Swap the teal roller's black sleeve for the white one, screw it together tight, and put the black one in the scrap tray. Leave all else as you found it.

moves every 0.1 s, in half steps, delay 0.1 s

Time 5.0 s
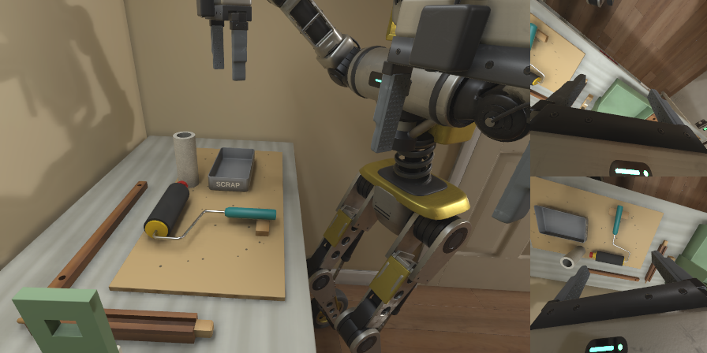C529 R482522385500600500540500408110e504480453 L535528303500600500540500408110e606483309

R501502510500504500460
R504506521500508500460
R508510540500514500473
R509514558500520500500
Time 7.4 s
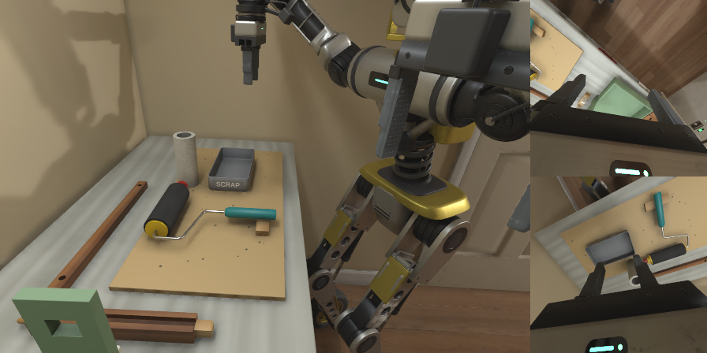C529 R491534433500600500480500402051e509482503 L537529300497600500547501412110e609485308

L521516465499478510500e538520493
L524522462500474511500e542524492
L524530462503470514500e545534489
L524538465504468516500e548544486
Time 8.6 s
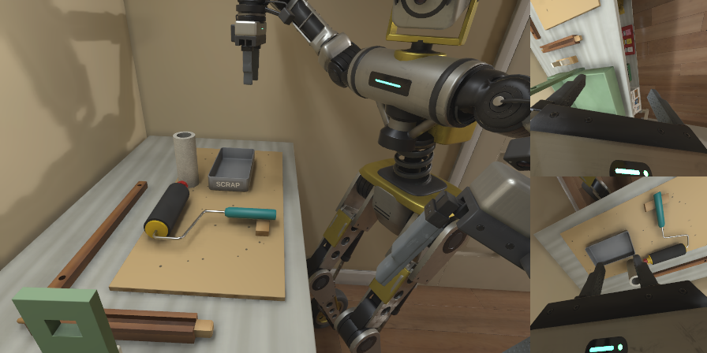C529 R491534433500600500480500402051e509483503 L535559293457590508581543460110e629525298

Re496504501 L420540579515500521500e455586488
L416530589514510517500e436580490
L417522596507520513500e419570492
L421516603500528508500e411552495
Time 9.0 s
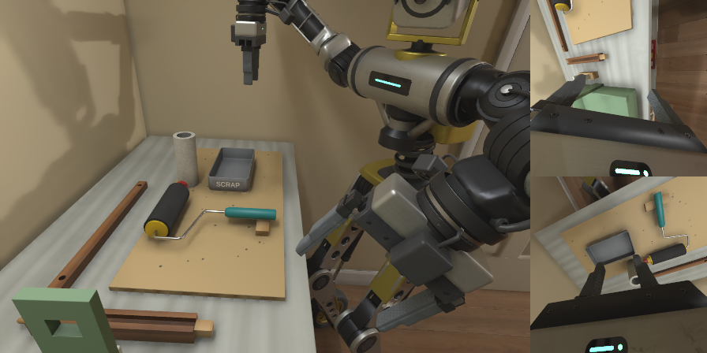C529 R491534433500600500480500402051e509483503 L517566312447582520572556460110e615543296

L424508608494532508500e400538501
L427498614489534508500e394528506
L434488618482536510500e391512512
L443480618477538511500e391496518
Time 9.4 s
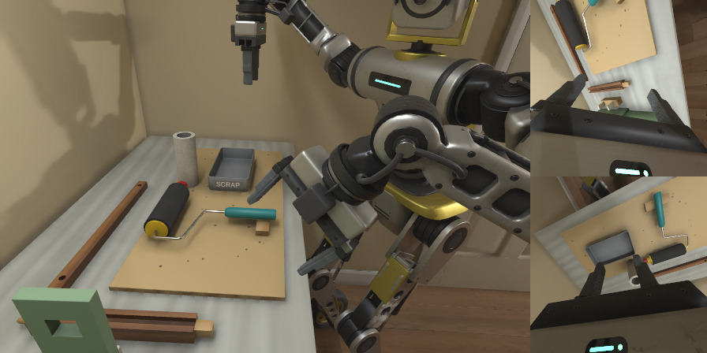C529 R491534433500600500480500402051e509483503 L501566338448581526555555438110e591549297

L451478616474536511500e395484522
L460476610472534511500e402474526
L468476604470534513500e408462532
L477476596467532512500e416458535
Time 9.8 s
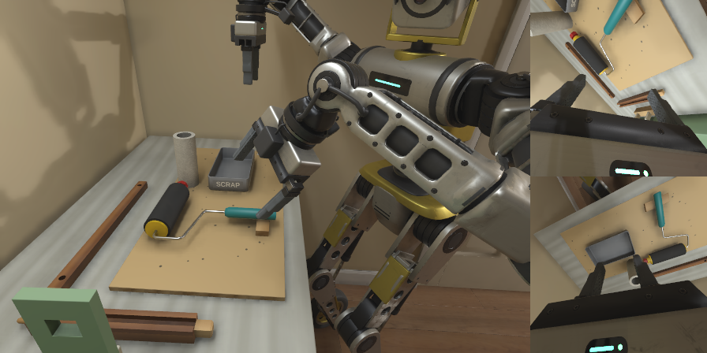C529 R491534433500600500480500402051e509483503 L492561362447582522531543415110e569543303

L482480585466528514500e426454536
L487482575467524515500e436450538
L492484564469522514500e449450534
L497486554472520511500e456454535
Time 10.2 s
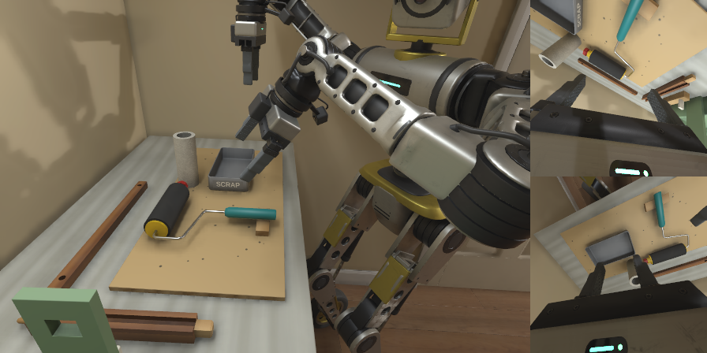C529 R491534433500600500480500402051e509483503 L489557379442581512510521403110e554532312

L497488545476516510500e464460532
L496492535479512510500e472468528
L498494527483510508500e480472522
L500496520487508507500e487478515
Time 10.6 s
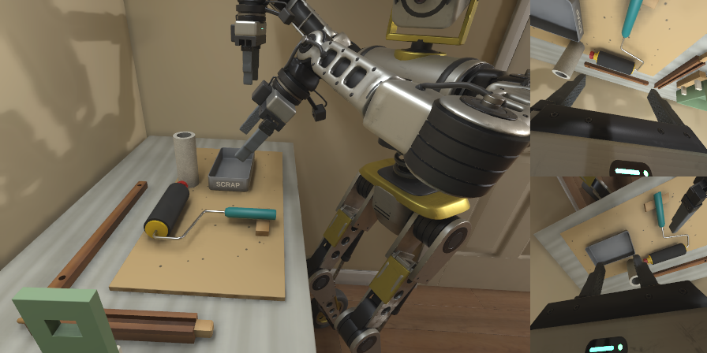C529 R491535433500600500480500402051e509483503 L488555387437578504498504400110e547524318

L500496511490506504500
hold
hold
hold
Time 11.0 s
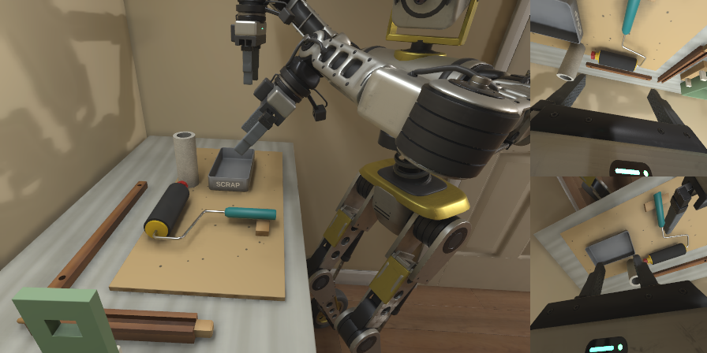C529 R491534433500600500480500402051e509483503 L488555389436577502496500400110e546522320

L499512501500500500460
L499526501500500500460
L497548500500500500466
L496566499
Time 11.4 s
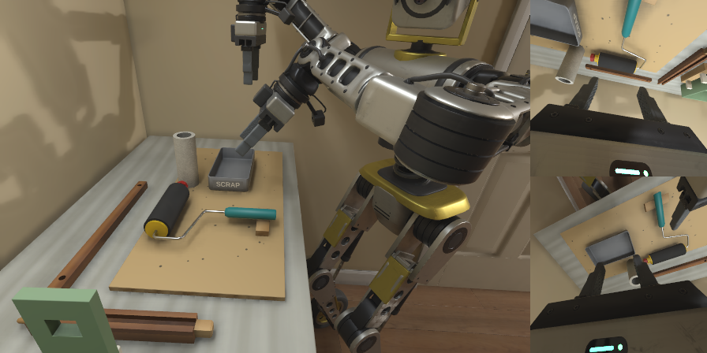C529 R491534433500600500480500402051e509483503 L487560389436577502496500400062e546526320

L494584500
L496592501e501548501
L496596501e503548503
L492596500503500500500e506550503
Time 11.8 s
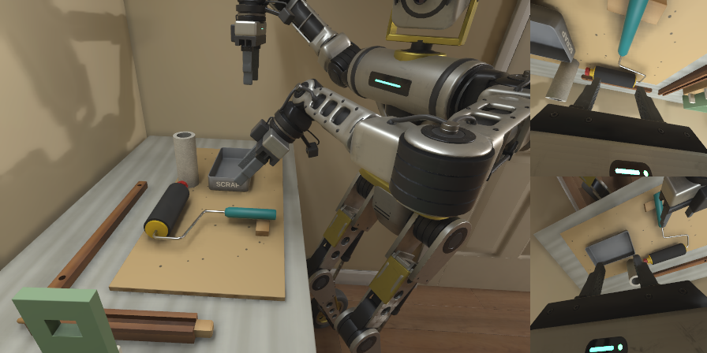C529 R491534433500600500480500402051e509483503 L486580389436577502496500400062e546536320

L483594500
L476588501500500500500
L473572504
L475554503
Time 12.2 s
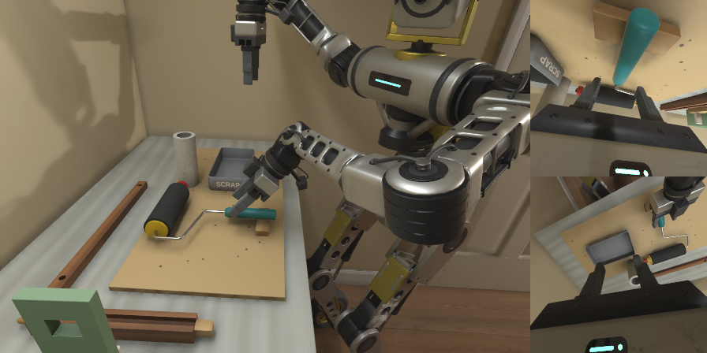C529 R491534433500600500480500402051e509483503 L481599389436577503496500400062e547547323

L483540500
L494528500
L499512499
L500504500
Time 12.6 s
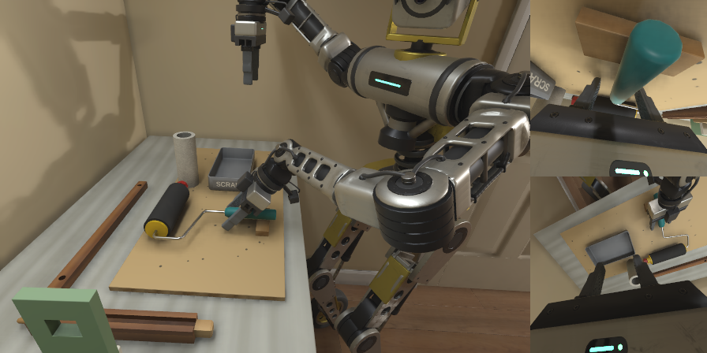C529 R491534433500600500480500402051e509483503 L479606389436577503496500400062e547551324

L500500500
L500500500500500500460
L500498500500500500460
L500500500500500500460e497492500
L500500500500500500475
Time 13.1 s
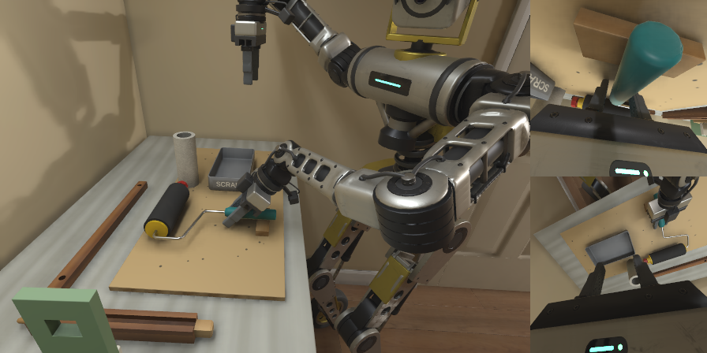C529 R491534433500600500480500402051e509483503 L479606389436577503496500400025e546550324

hold
hold
R500500489500504500500 L500494500504500499500
R499502473500510500500 L503488500510502499500
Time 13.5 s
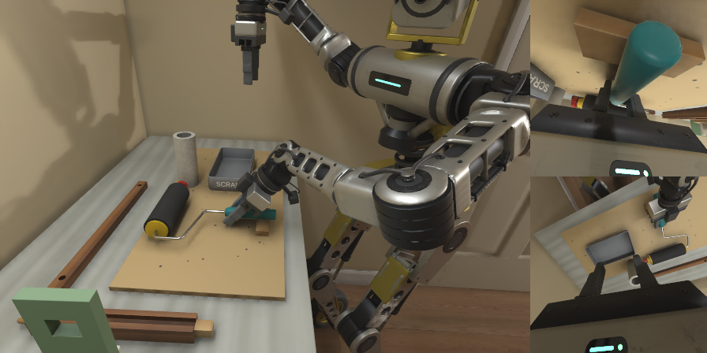C529 R491534433500600500480500402051e509483502 L479606389436577503496500400025e547550324

R498504449500518500500 L507478499520502500500
R496504428500524500500 L510468496527504502500
R496504411500530500500e491472411 L511460492531506500500
R498504401500534500500e495474401 L517458489533506499500
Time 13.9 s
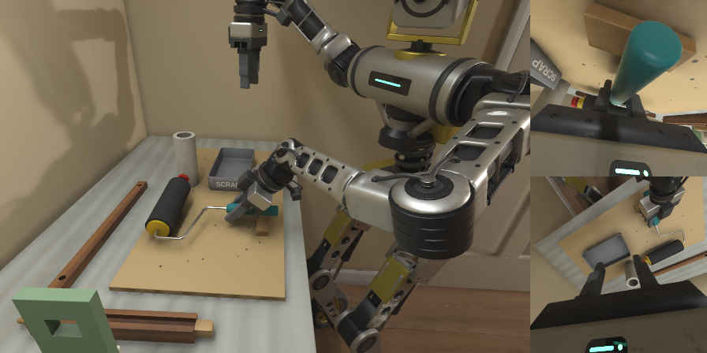C529 R490535420500600500465500406051e506478488 L481601389438576517493517402025e553548316

R496506400499536501500e496482400 L521458487535506499500
R496506400499536501500e498490401 L523462486535508499500
R496506400500536500500e501496398 L524470485534510497500
R495506401500534500500e505504400 L526474483534510497500
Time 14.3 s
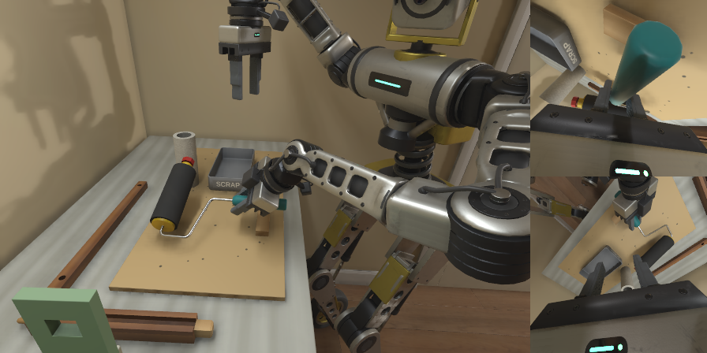C529 R489536398500600500441500419051e506475465 L486592386441570541488542410025e564545307

R495506409499532501500 L528478480534510495500
R496506419499528501500 L530478479534510495500
R498504443499520501500 L528478478534510495500
R499502465499518501500 L530480476533512493500
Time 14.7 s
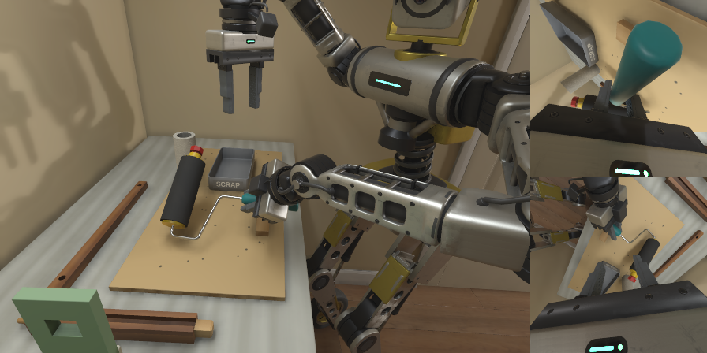C529 R488538379500600501424500435051e508478447 L492587382449559562484564425025e575543300

R499500484499548501500 L531478475533512493500
R500500497500582500500e523486489 L534478475533514493500
R500498500500598500500e517486494 L534478475531514492500
R500498500500602500500 L534478475531514492500
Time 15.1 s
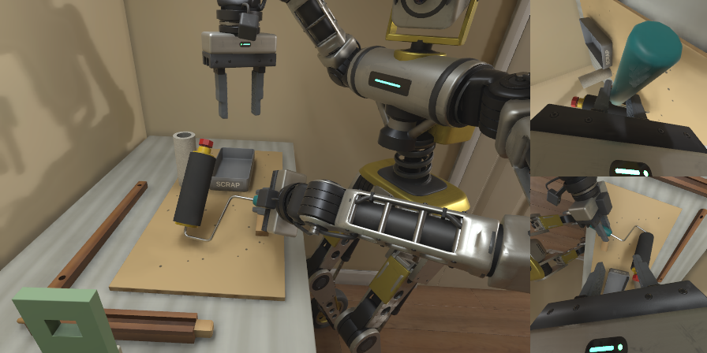C529 R488538376500600500403500474051e511477444 L499583376460545580483582445025e586549299

R499500501500602500500e501498501 L534480472531514489500
R499500501499602501500e494504506 L536482471531516489500
R500500500499602501500 L534482472531516489500
R500500500500602500500e500500500 L534484472530514487500
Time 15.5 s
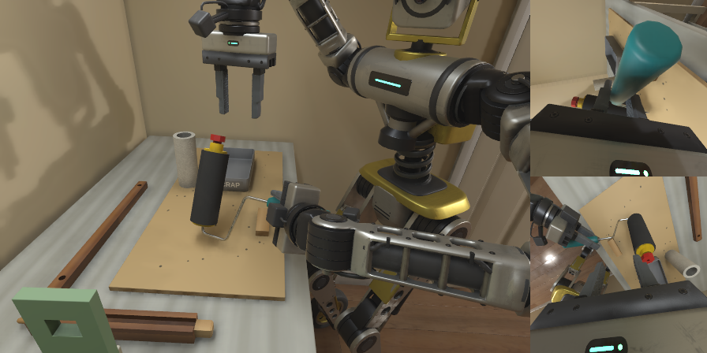C529 R488538376500600500413500549051e512476444 L507579369473528592485593468025e591554299

R501500501500602500500 L537486469528516486500e511520506
R499500501500602500500e499500501 L534490469527516485500e507528510
R501498499500602500500e493506501 L531492472526516486500e506530511
R500500500500602500500 L528492475523514489500e503526511
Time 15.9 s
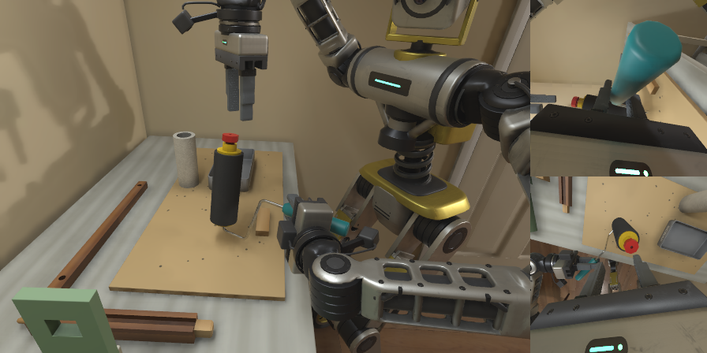C529 R488538376500600500473500596051e511476444 L515576362487510599494599489025e593559301

R500500500500602500500e503498500 L521494482516510490500e503522509
R500500500500602500500e494502503 L513496490510506493500e501516507
R499502501500602500500e499500501 L504498496
R500500500500596500500e499500501
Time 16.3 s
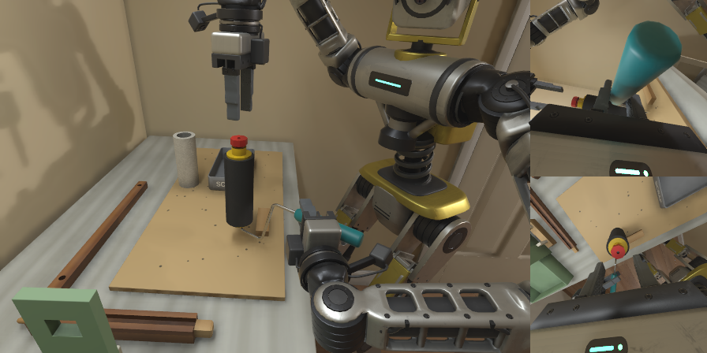C529 R488538376500600500548500588051e511476444 L519576359494500600501600500025e593562302

R503498500500560500500 L500498500503500503500
hold
hold
hold
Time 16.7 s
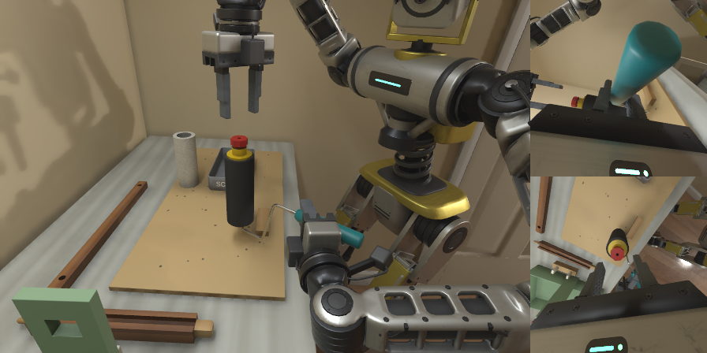C529 R488538376500600500576500565051e511476444 L519576359494499600501600501025e593562302

R500508500500504500497
R499516499500508500500
R499528499500514500500
R499538499499520499500e486516500
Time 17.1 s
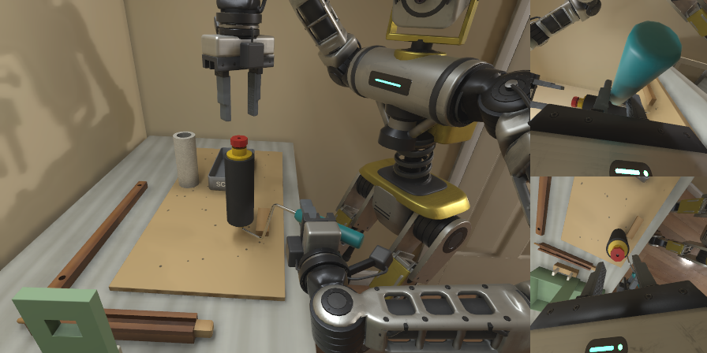C529 R488540376500600500579500562048e511477444 L519576359494499600501600501025e593562302

R499542499499518499500e477522503
R499542499500512500500e480520500
R500536497500506500500e489512497
R500528500
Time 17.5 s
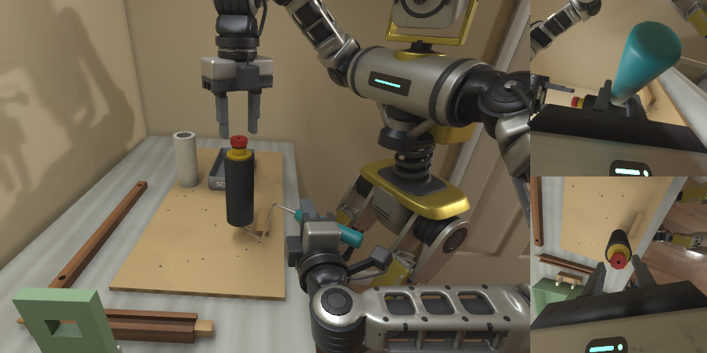C529 R488549376500600500585500552048e507481444 L519575359494499600501600501025e593562302

R500514500
hold
hold
R501500501500500500460
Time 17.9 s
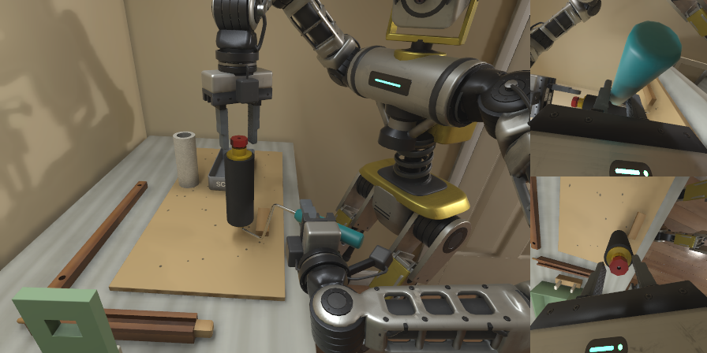C529 R488552375501600500585500552048e507481443 L519576359494499600501600501025e593562302

R501500501500500500460
R500498500500500500460
R500498500500500500490
R500500500500500500490
R500500500500500500490
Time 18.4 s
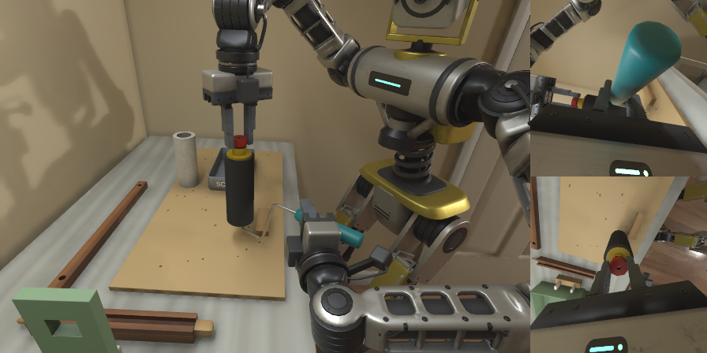C529 R488552376501600500585500552029e507481443 L519576359494499600501600501025e593562302

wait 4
R500500500500456500500
R500500500500414500500
R500500500500396500500
R499500501500396500500
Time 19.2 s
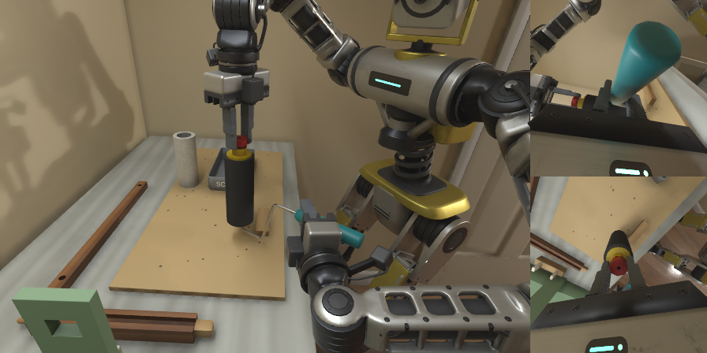C529 R488552375500600500549500587029e503484445 L519576359494499600500600501025e593562302

R499500501500396500500
R500500500499396501500
R500500500499396501500
R500498500500396500500e489516506
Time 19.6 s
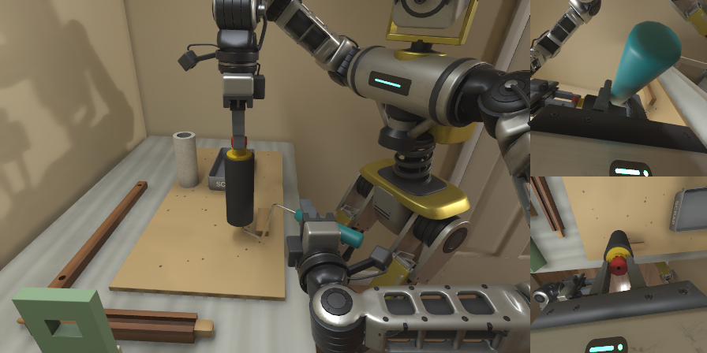C529 R488552375501600500472500596029e499489446 L519576359494500600500600500025e593562302

R500498500500396500500
R500500500499396501500
R499500501499398501500
R499500501499398501500
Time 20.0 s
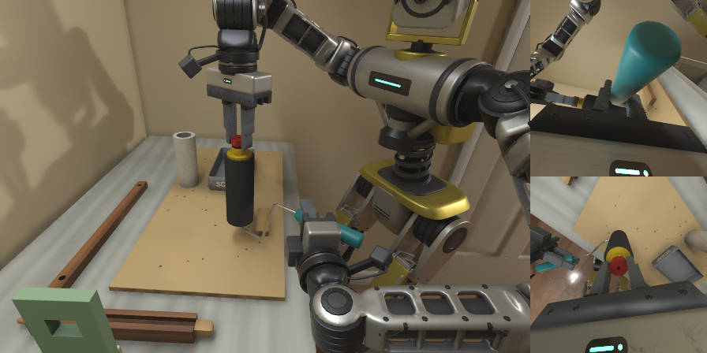C529 R488552375501600500412501548029e496494447 L519576359494500600500600500025e593562302

R499500501499396501500
R500498500500396500500e494512500
R500498500499396501500
R500498500499396501500
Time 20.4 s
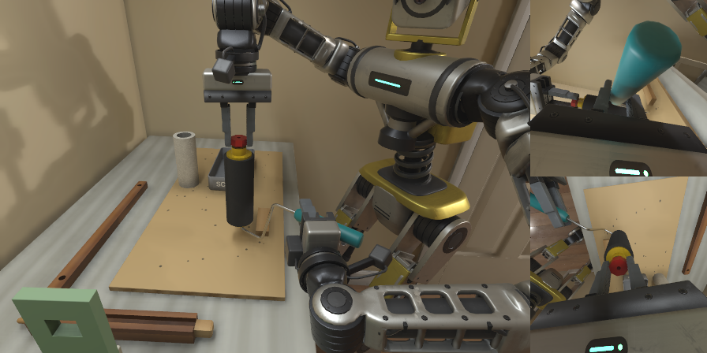C529 R488552375501600500404501472029e494497447 L519575359494500600500600500025e593562302

R499500501499396501500
R497500500499396501500
R499498501499396501500
R499498501499398501500
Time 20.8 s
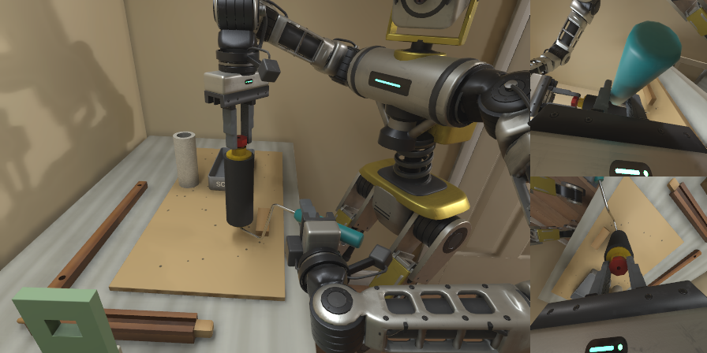C529 R488552375501600500453500412029e492501447 L518575359494500600500600500025e593562302

R499498501500398500500e497508500
R497498500500396500500
R500498500499396501500
R500498500499396501500
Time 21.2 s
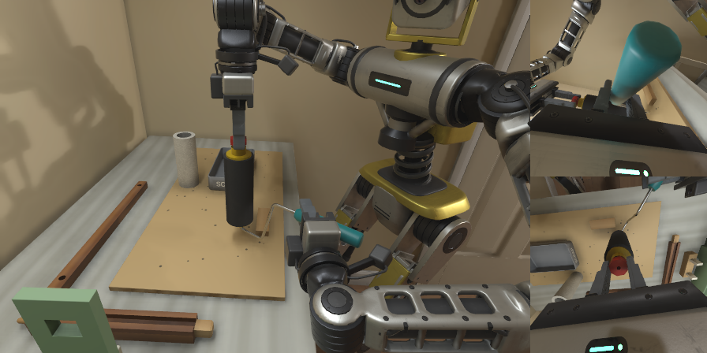C529 R488552375501600500529500404029e491504447 L518575359494500600501600500025e593562302

R499498501499396501500
R500500500500404500510
R499500499500440500500
hold
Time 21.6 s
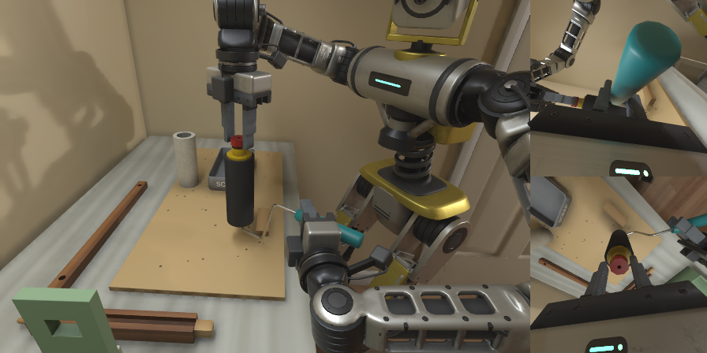C529 R488552375500600500581500441039e491507447 L519576359494500600501600501025e593562302

hold
R501500501500508500500
R501500501500546500500
R500500500500588500500e504484504
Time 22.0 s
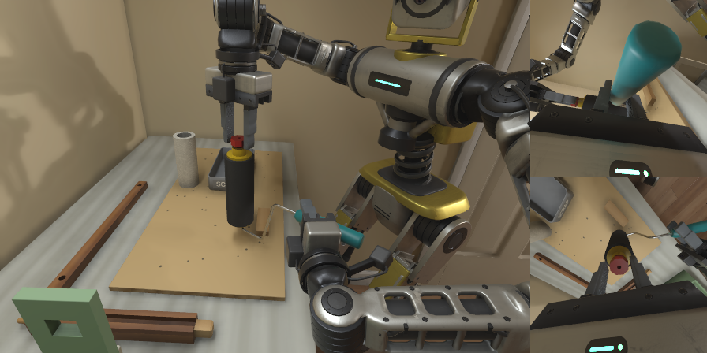C529 R488552376500600500572500431039e491506447 L519576359494499600501600501025e593562302

R500500500500606500500
R500498500500610500500
R500500500500610500500
R500500500500610500500
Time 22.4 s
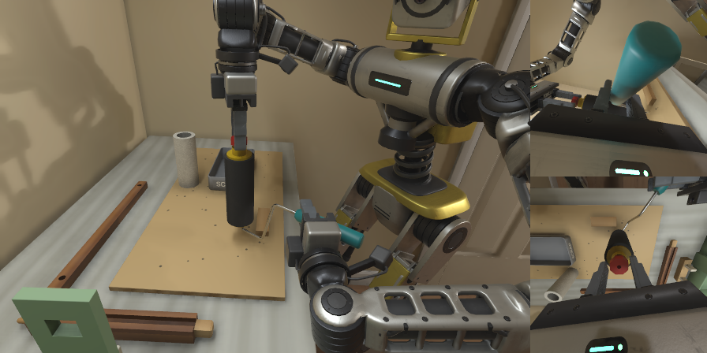C529 R487552376500600500498500400039e492503447 L519576359494499600501600501025e593562302

R503500500499610499500e507480501
R501500499500610500500
R500500500500610500500
R500500500500610500500
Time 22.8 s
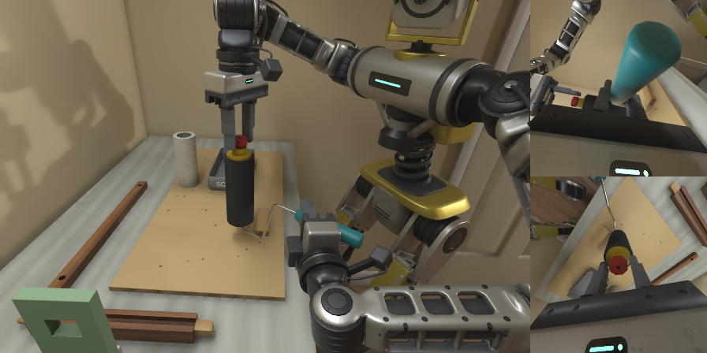C529 R488552375500600500425500434039e493499447 L519576359494499600501600501025e593562302

R499500501501610499500
R500498500500610500500
R500498500500610500500e511476500
R503500500500610500500
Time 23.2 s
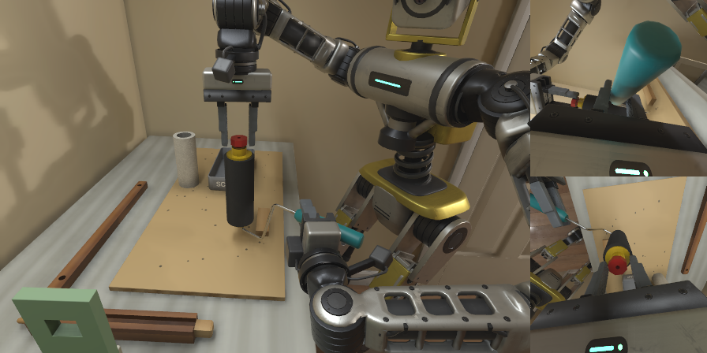C529 R488552376501600500401501512039e495495447 L519575359494499600501600501025e593562302

R500500500500610500500
R500500500500610500500
R500500500500610500500
R501500501501610499500e517476494
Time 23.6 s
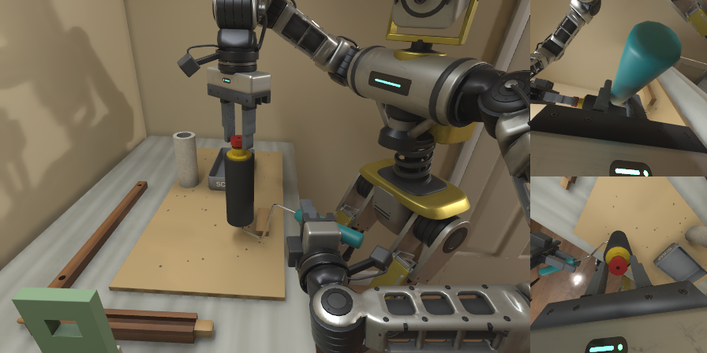C529 R488552375500600500443500582039e497491447 L519576359494499600501600501025e593562302

R500500500501610499500
R500498500500610500500
R500500500500610500500
R500500500500610500500
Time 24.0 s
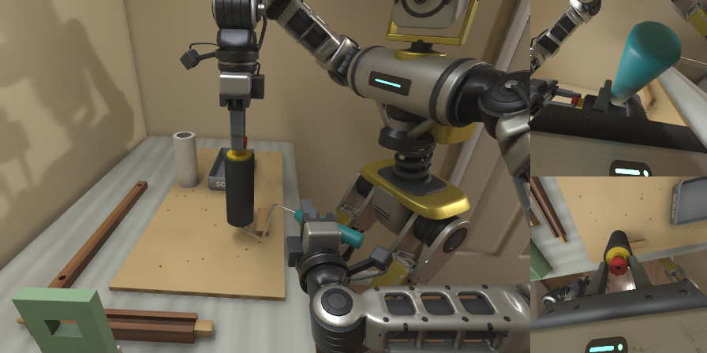C529 R488552376501600500522500597039e501486446 L519576359494499600501600501025e593562302

R500500500500610500500
R501500499501610499500
R500500500501610499500e528476486
R500498500500602500500
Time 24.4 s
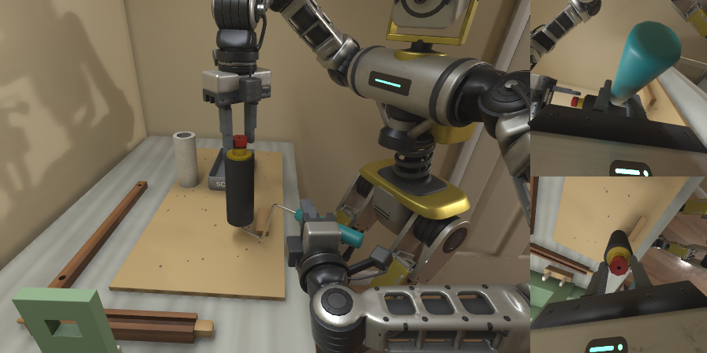C529 R488552375501600500588499548039e506481443 L519576359494499600501600501025e593562302

R501498501500564500500
hold
hold
R500500500500500500461
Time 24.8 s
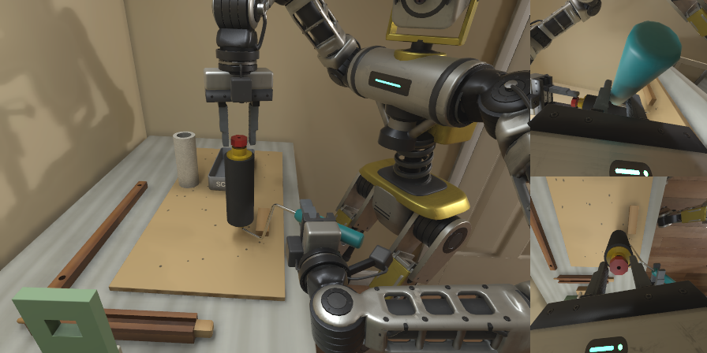C529 R488552376501600499598500522039e508480443 L519576359494499600501600501025e593562302

R500500500
hold
hold
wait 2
R500500500500454500500
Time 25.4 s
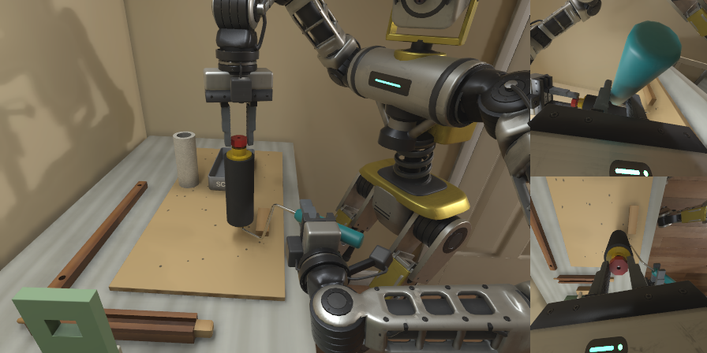C529 R488552376501600499598500522031e508480443 L519576359494499600501600501025e593562302

R500500500500408500500
R500500500500392500500
R500500500499390501500
R500500500499390501500
